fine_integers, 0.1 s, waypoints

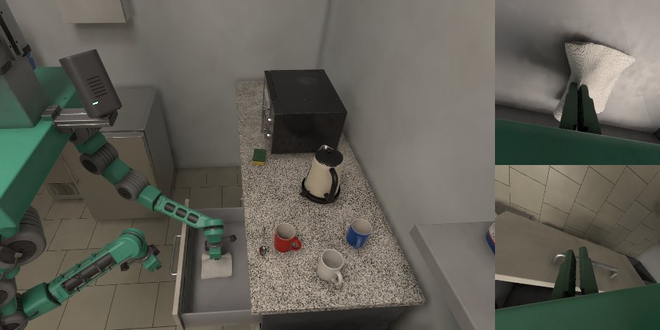R 233 -78 841, 18 15 -97, -64 76 0, 9. L 458 17 708, -1 0 -100, 0 -100 0, 4. Base. Camera 535 -684 1953, 6 73 -69, 100 -7 1
23323,-7820,84090,-10002,27366,1174,857,45764,1717,70796,-31397,-37,100,399,0,0,0

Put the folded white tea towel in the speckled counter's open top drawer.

23450,-7020,82558,-10123,27246,1223,928,45724,2164,68856,-31382,-42,88,0,-22,-19,0
